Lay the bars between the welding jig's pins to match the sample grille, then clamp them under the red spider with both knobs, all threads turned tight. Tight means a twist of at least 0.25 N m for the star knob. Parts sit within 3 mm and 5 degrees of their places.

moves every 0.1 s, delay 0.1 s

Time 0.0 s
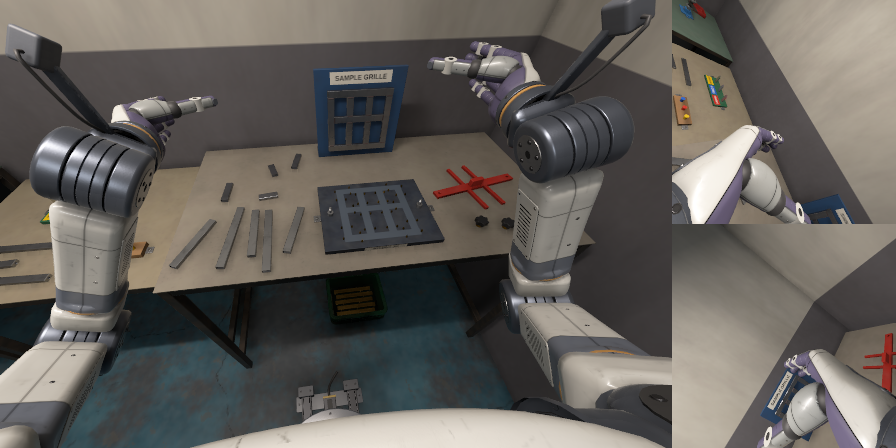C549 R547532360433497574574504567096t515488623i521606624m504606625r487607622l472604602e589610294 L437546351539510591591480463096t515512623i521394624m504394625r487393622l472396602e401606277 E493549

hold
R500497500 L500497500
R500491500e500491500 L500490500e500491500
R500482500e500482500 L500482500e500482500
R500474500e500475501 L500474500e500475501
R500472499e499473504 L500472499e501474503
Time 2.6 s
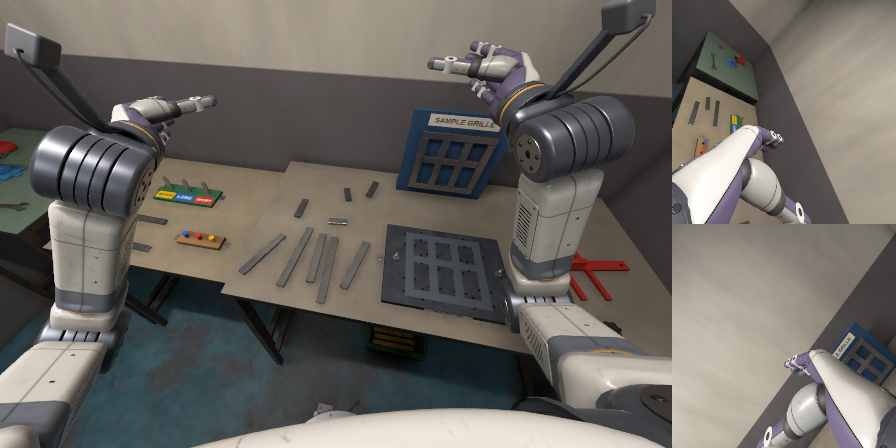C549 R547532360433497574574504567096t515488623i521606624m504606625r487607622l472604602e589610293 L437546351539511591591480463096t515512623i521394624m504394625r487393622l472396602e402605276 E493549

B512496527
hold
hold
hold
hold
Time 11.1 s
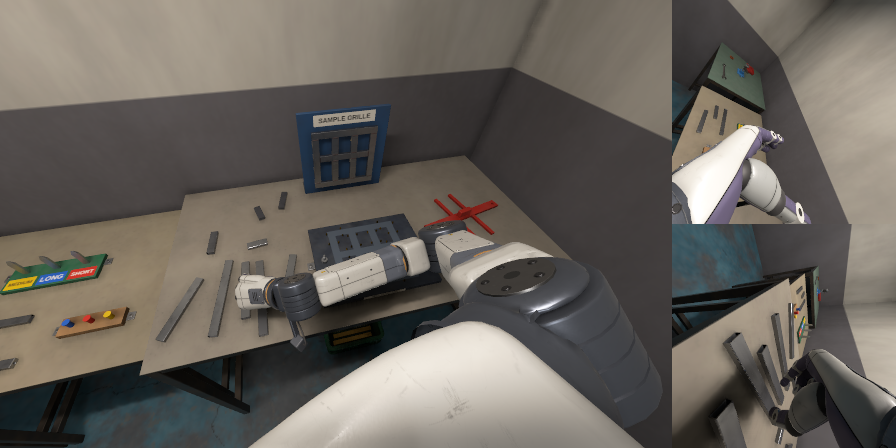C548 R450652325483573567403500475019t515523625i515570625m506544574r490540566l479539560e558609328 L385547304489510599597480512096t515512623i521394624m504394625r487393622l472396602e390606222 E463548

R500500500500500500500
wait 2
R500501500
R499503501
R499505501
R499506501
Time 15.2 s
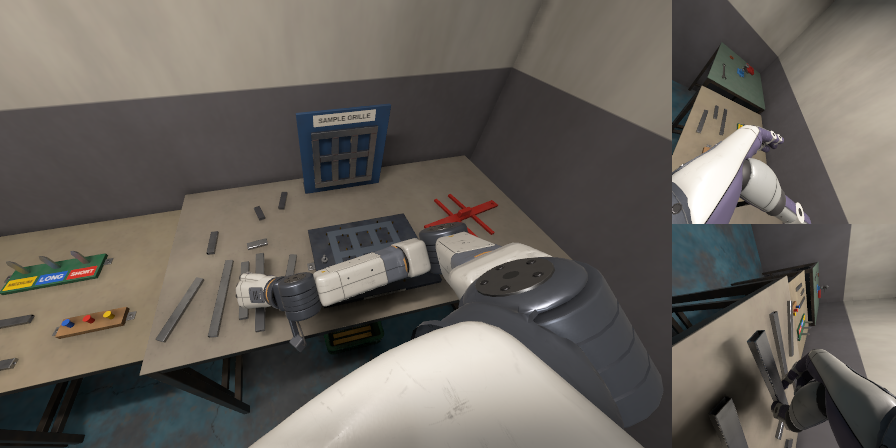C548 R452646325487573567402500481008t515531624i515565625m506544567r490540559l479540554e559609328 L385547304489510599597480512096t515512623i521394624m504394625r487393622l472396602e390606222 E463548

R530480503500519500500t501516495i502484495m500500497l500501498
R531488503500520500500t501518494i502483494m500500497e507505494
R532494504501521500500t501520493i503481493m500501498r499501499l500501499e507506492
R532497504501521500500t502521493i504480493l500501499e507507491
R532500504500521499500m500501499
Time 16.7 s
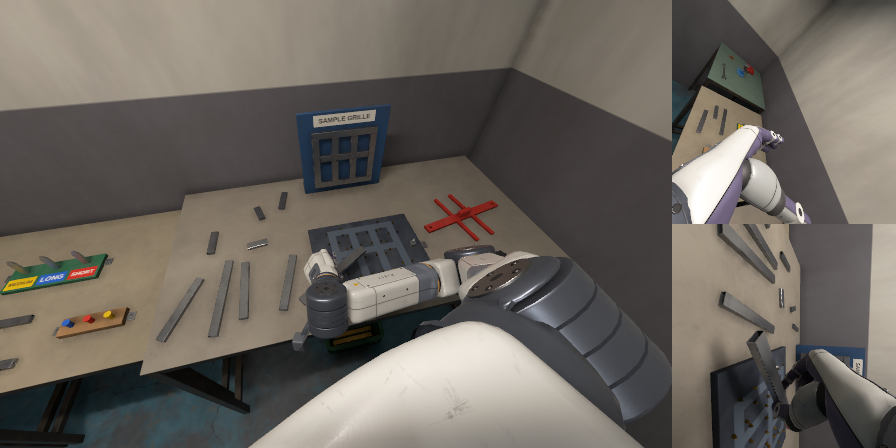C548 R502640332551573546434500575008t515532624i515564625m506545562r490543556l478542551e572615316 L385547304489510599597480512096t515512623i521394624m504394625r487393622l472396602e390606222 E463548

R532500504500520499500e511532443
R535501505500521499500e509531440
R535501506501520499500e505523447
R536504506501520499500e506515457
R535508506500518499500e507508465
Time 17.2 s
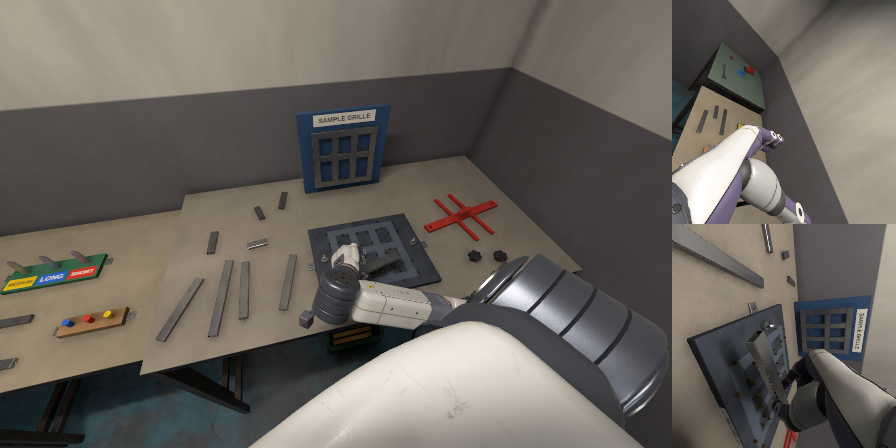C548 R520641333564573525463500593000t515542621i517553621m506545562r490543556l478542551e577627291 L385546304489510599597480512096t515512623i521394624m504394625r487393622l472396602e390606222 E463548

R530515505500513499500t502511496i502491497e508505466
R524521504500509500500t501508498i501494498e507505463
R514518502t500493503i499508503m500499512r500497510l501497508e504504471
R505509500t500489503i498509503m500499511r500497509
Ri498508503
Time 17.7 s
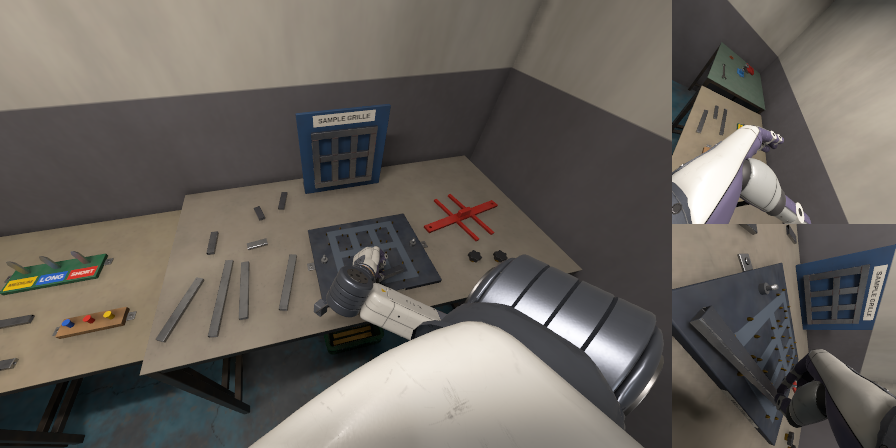C548 R530648335567573516477500597000t516538623i516558624m507543571r490540563l479539557e579629277 L385547304489510599597480512096t515512623i521394624m504394625r487393622l472396602e390606222 E463548

hold
Rt499489501i499509501m500500501r500500501l500500501
R497497500500499500500t500489501i500510500r500500501e496503497
R493495499500497500500i500509500e492505493
R486496498500492500500e491506488
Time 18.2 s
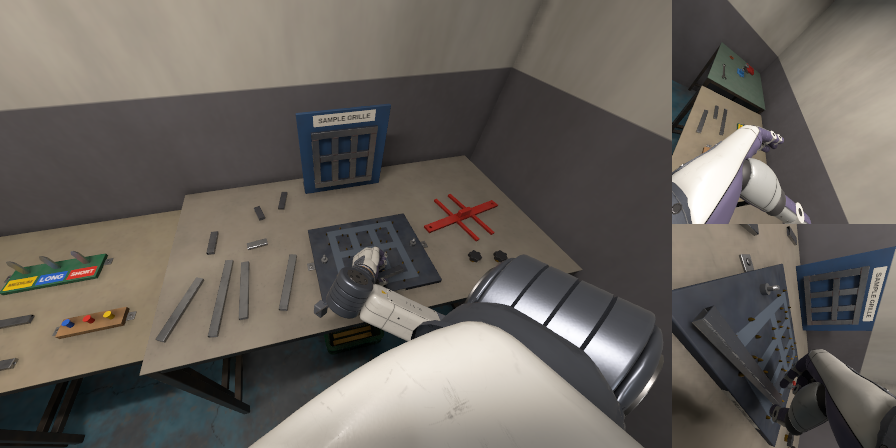C548 R528647334566573517475500597019t515523625i515571626m507544574r490540566l479539559e578630275 L385547304489510599597480512096t515512623i521394624m504394625r487393622l472396602e389606222 E463548

R483498498500489500500t500498500e493505485
R482501497500488500500e494504485
R485502498500490501500e498502491
R488505499500493501500
R492506499
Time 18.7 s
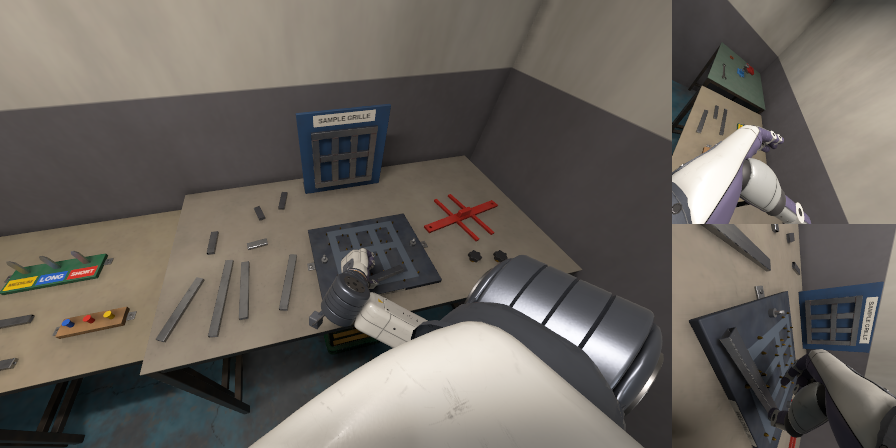C548 R521647334562573528459500591022t515521625i515572626m507544574r490540566l479539559e575632270 L385547304489510599597480512096t515512623i521394624m504394625r487393622l472396602e390606222 E463548

R496505500500499500500
hold
hold
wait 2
R500503500
R500505500500499500500
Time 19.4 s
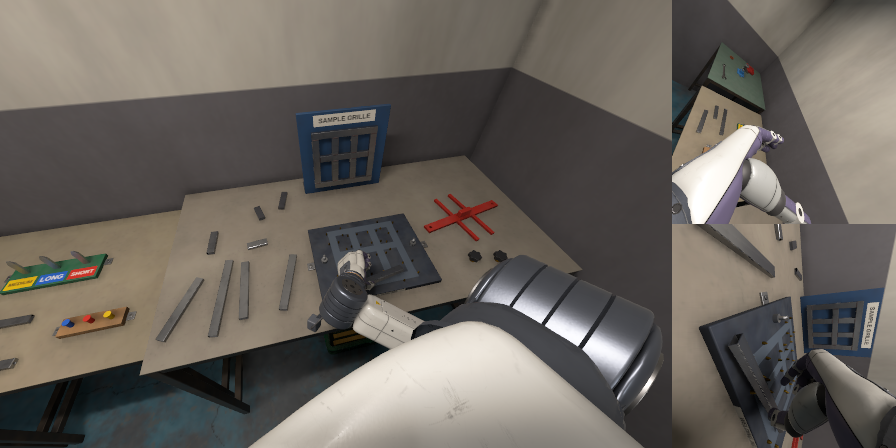C548 R520649334562573528458500591022t515521625i515572626m507544574r490540566l479539559e575632270 L385547304489510599597480512096t515512623i521394624m504394625r487393622l472396602e390606222 E463548

R500507500
R500506500
R500506500
R499506500
R500506500
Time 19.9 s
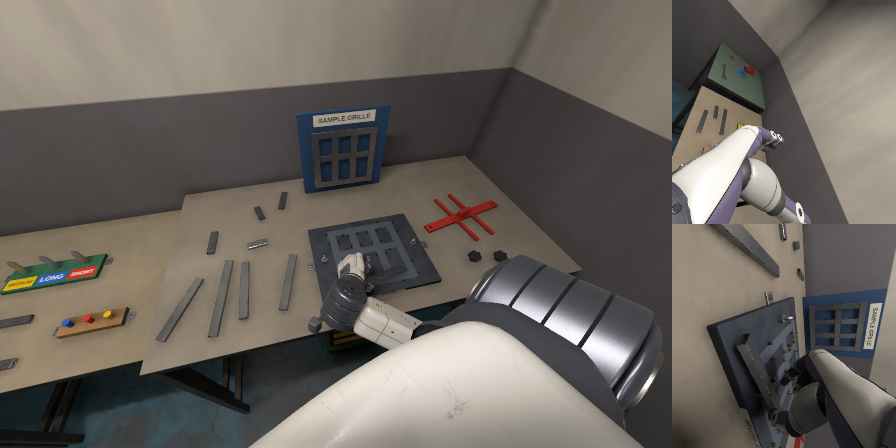C548 R520652334562573529457500590022t515521625i515572626m507544574r490540566l479539559e576632269 L385547304489510599597480512096t515512623i521394624m504394625r487393622l472396602e390606222 E463548

R500506500
R500505500
R500504500
R500503500
hold
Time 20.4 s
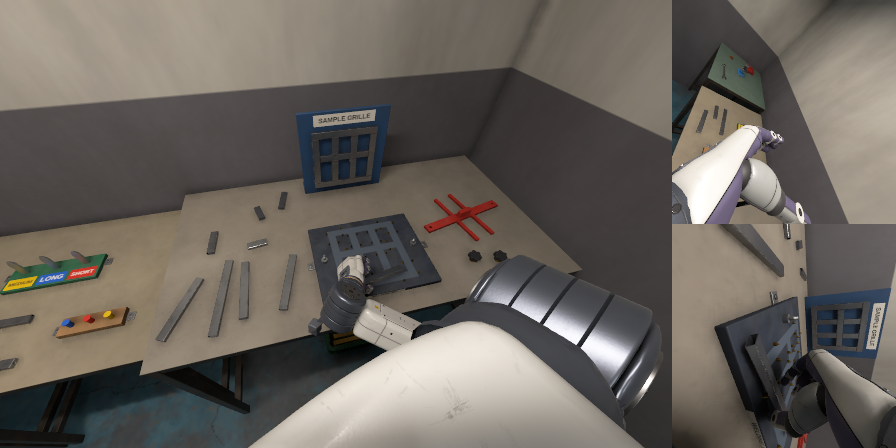C548 R519654334562573529457500591023t515521625i515573626m507544574r490540566l479539559e576632269 L385547304489510599597480512096t515512623i521394624m504394625r487393622l472396602e390606222 E463548

hold
Rt500501499
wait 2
R500501500500499500500
Rt500503500i500495499
Rt500510499i501488498m500500498r500500498l500501498
Rt501518496i502480495m500500497r500500497l501500497
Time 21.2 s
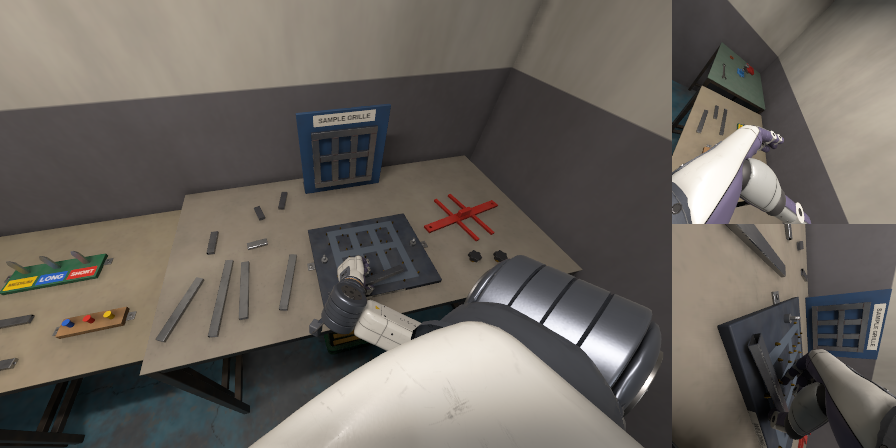C548 R520654334561573529457500590022t515521624i515573625m507544574r490540566l479539559e577631269 L385547304489510599597480512096t515512623i521394624m504394625r487393622l472396602e390606222 E463548

Rt502522494i504477493m500500497r500500497l501500497
Rt502522494i504479494m500500497r500500497l501501497
Rt501516495i503484495m500500497r500500497l501501497
Rt500507499i500493499m500500497r500500497
Rt500500501i499499501m500500497r500500497l500500498
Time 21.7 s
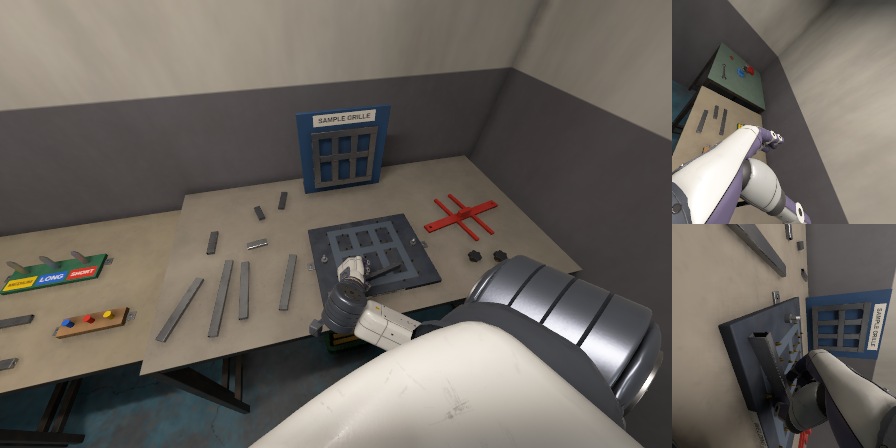C548 R520655334561573529457500590000t516536621i517557622m507544569r490540561l479540555e577631269 L385547304489510599597480512096t515512623i521394624m504394625r487393622l472396602e390606222 E463548

R500498500t500499501i499500500m500500497r500501497l500500498
R500493500t501503500i500496499m500500497l500500498
R500485500501501500500m500500497r500501498l500501498
R502473500501503500500
R507468501500506500500i500497500m500501498r499501499e484506497
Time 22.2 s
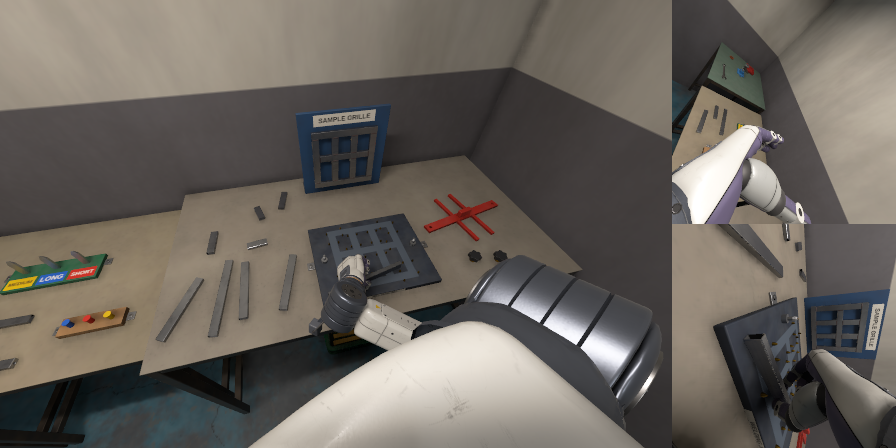C548 R520651334562573529457499590001t516534623i516557623m507544564r490541557l479540552e575632269 L385547304489510599597480512096t515512623i521394624m504394625r487393622l472396602e390606222 E463548

R520473502500510500500t500505499r499501499l500501499e483507483
R528487503500513499500t500506499i501495499e486506473
R525507502500512499500t500505499r500501499e493502476
R515520501500509499500e498500484
R506521500t499503499i500496499e502499492
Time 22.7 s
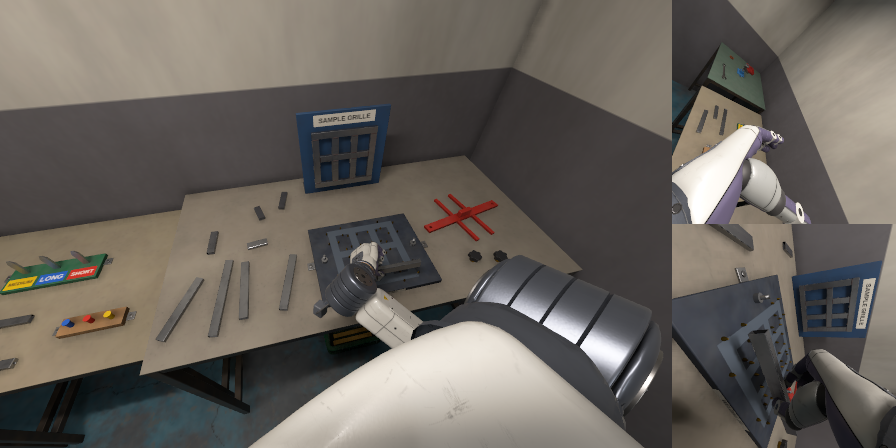C548 R529645335566573518474500596001t516535623i516558624m507545563r490542556l478542551e570634261 L385547304489510599597480512096t515512623i521394624m504394625r487393622l472396602e390606222 E463548

R501515500500502500500t499502499i500497499m500500501r500500501l500500501
Rt499501500i500498500m500500502r500500502l500499502
Rt499500500i500499500m500499503r500499503l501499503
Ri500500501m499499504r500499503l501499503
R500500500m499499504r500499503l501499503
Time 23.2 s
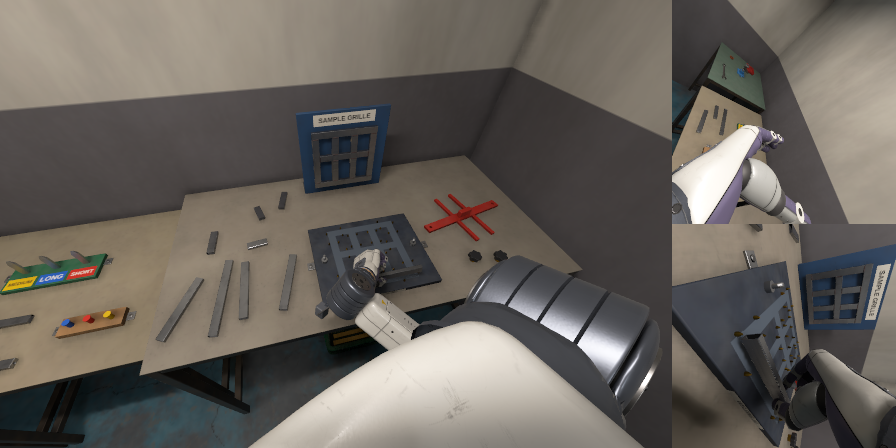C548 R530650334566573516477500597002t515534624i516558625m507544565r490542558l478541553e571634259 L385547304489510599597480512096t515512623i521394624m504394625r487393622l472396602e390606222 E463548

Rt500497501i499504501m500498505r500498504l501498504
Rm500498505r500497504l501498503
R501500502t500492501i499508500r500498503l500499503
R503500507m500500502r500500502
R505501513m500501502
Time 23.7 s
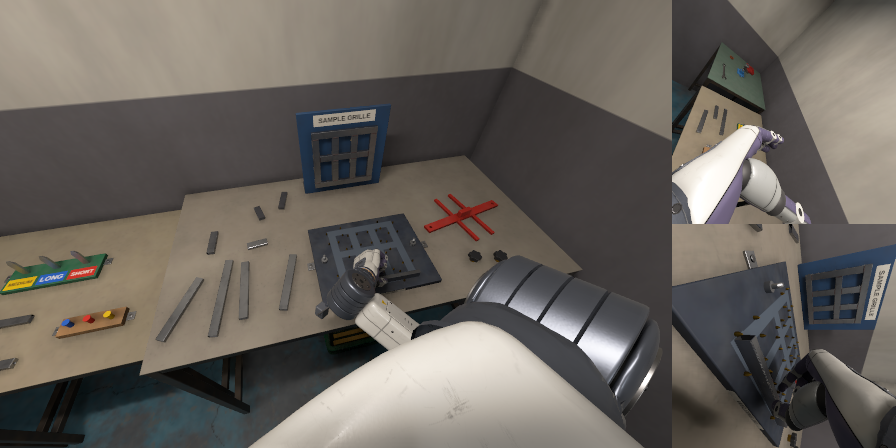C548 R530650335566573516477500597008t515529624i515563626m506542572r490539564l479538558e571634260 L385547304489510599597480512096t515512623i521394624m504394625r487393622l472396602e390606222 E463548

R508502519500501500500r500501501l500500501
R509504520i500501500r500501501
R507506516m500501501r500501501l500501501
R504506509
R501504503
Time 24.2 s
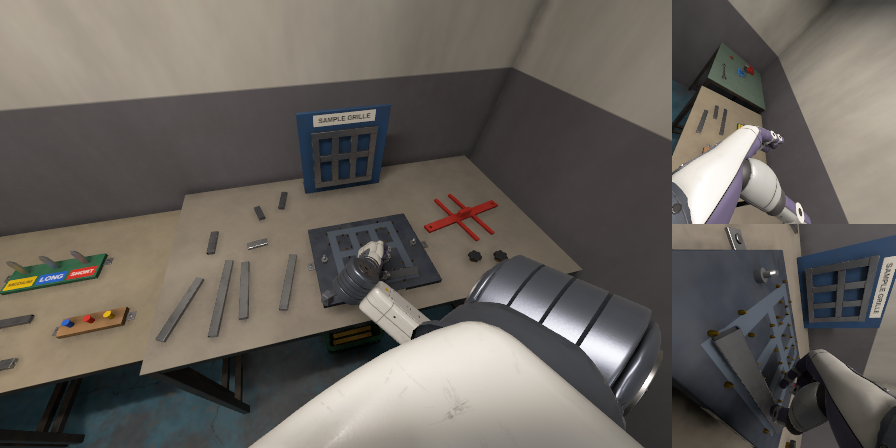C548 R534651343567573515477500597015t514525625i515567626m506543574r490540566l478539559e571634264 L385547304489510599597480512096t515512623i521394624m504394625r487393622l472396602e390606222 E463548

Rt502503500
hold
R501502501t503504500
Rt504501500i500503500
R501496501t504499500i500505500
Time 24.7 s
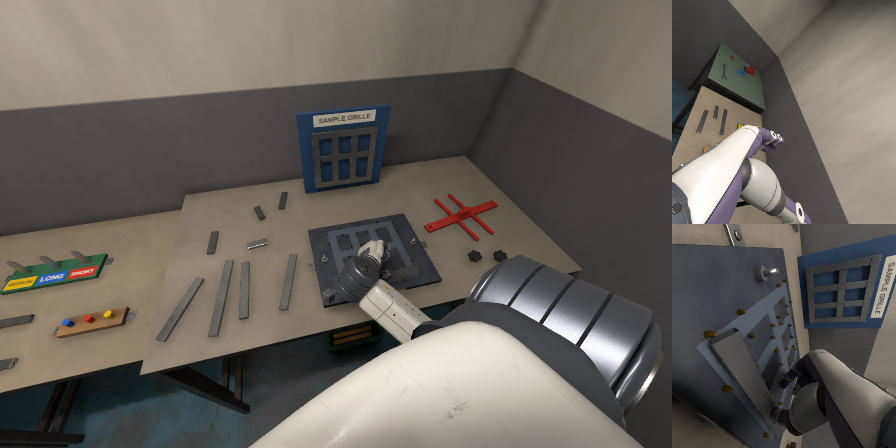C548 R534652343567573515477500597016t513524625i515567626m507543574r490540566l478539559e571634264 L385547304489510599597480512096t515512623i521394624m504394625r487393622l472396602e390606223 E463548

R501489500t504498499
R498478497t503498499
R495469491500499500500t500498500
R490478484t499499500e495501501
R487495479500498500500e498500493
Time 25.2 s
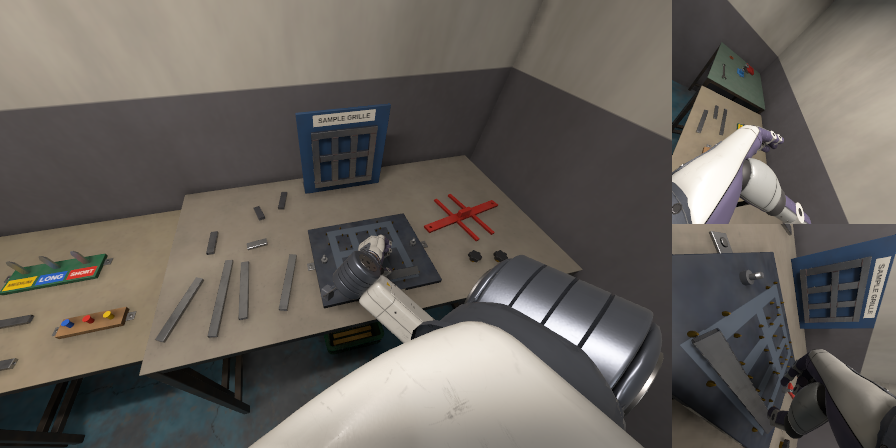C548 R532643341566573516477500597021t517521624i515572626m507543574r490540566l478539559e569634265 L385547304489510599597480513096t515512623i521394624m504394625r487393622l472396602e390606222 E463548

R490510483t499500500
R495514491t499500500
R499511498
hold
hold
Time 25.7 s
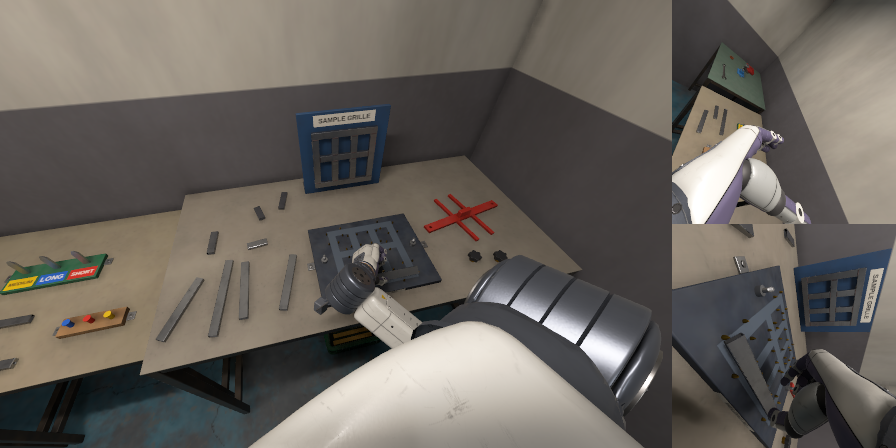C548 R529646336566573517475500597021t515521624i515572626m507543574r490540566l478539559e570634262 L385547304489510599597480512096t515512623i521394624m504394625r487393622l472396602e390606222 E463548

R500500500
hold
R500499500
R498496500500499500500
R495495500500497500500
R492497500500494500500
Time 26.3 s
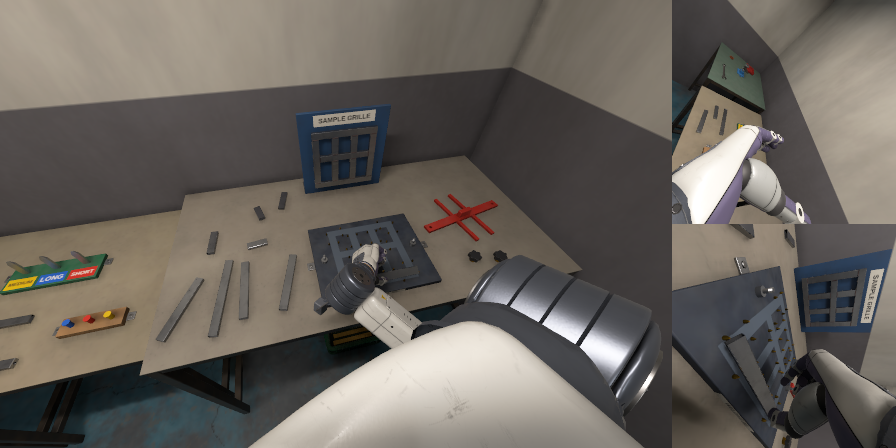C548 R529646336566573517475500597021t515521624i515572626m507543574r490540566l478539559e570634262 L385547304489510599597480512096t515512623i521394624m504394625r487393622l472396602e390606222 E463548

R492501499500493500500
R494505500500495500500
R496506500500497501500
R498504500
hold
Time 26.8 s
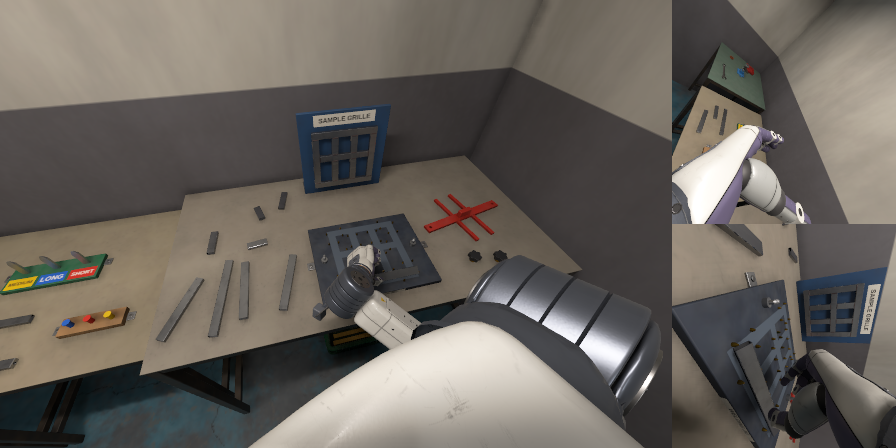C548 R525647336564574523466500594021t515521624i515572626m507543574r490540566l478539559e571634262 L385547304489510599597480512096t515512623i521394624m504394625r487393622l472396602e390606222 E463548

hold
R498497498
R495493495
R490488490
R485485486
R481484482
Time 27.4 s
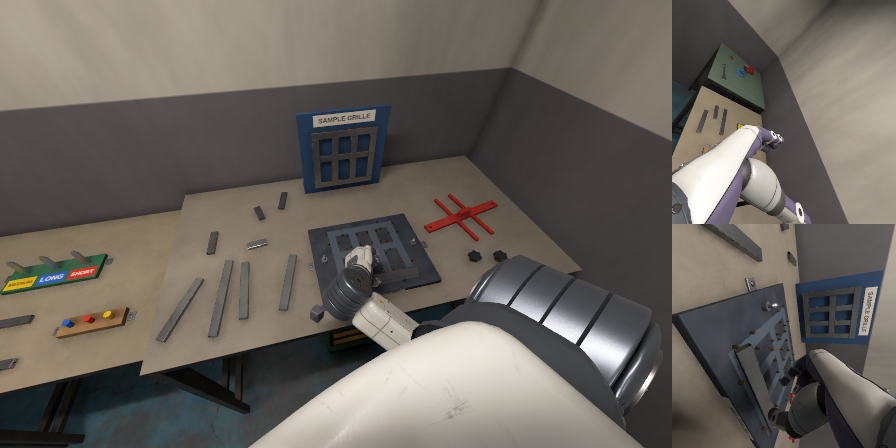C548 R523644333564574523466500594021t515521624i515572626m507543574r490540566l478539559e567635261 L385547304489510599597480512096t515512623i521394624m504394625r487393622l472396602e390606222 E463548

R479483481
R481484482e478506502
R485487485
R490490490
R493492494
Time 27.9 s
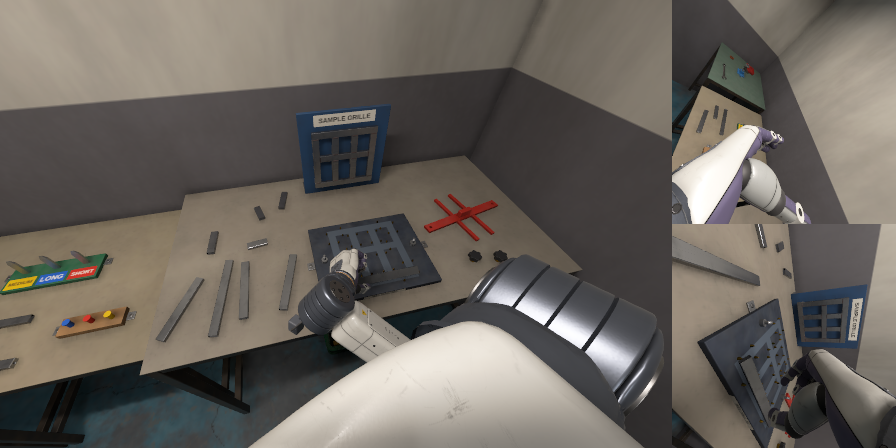C548 R514636325564574523466500594021t515521624i515572626m507543574r490540566l478539559e558637261 L385547304489510599597480513096t515512623i521394624m504394625r487393622l472396602e390606222 E463548

R497495498
hold
hold
R505503504
R509508509500501499500
